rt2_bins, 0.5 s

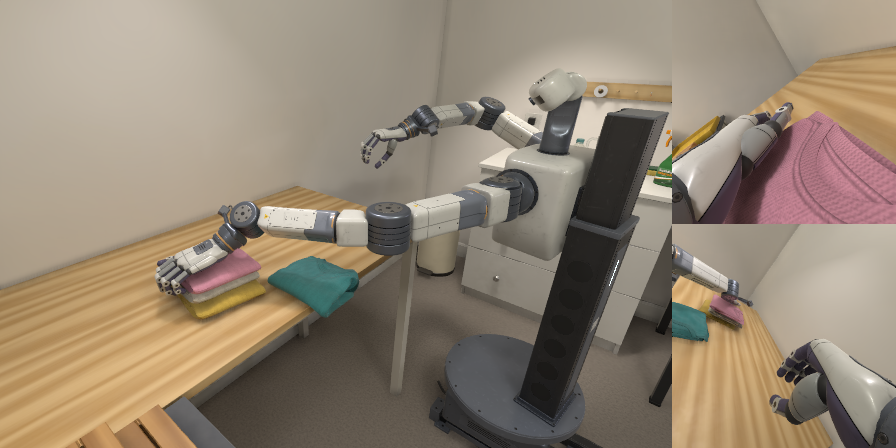R 482 261 987, 19 44 -88, 34 81 48, 27, tips 15 26 124, 21 67 125, 4 68 126, -12 68 122, -27 70 109. L 444 909 805, 14 31 -94, -7 -95 -32, 0, tips 65 -96 79, 23 -81 105, 5 -84 111, -13 -78 106, -32 -68 91. Base. Camera -340 1115 1315, 69 -59 -42, -65 -76 1

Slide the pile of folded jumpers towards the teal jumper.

0 128 128 128 128 128 128 185 128 128 128 128 128 128 128 128 128 128 128 128 128 128 128 132 129 160 128 134 124 255 128 128 128 128 128 128 128 128 128 128 128 128 129 127 128 128 128 128
